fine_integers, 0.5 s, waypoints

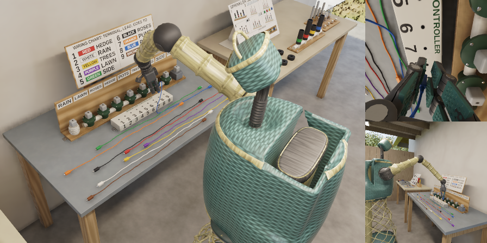R 809 -406 108, -15 -26 -95, 87 -50 0, 12. Base. Camera -266 944 1355, 41 -64 -65, -82 -58 5
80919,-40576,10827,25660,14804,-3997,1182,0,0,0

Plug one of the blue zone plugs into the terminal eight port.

80880,-40642,10831,25665,14809,-3994,30,-1,0,-8
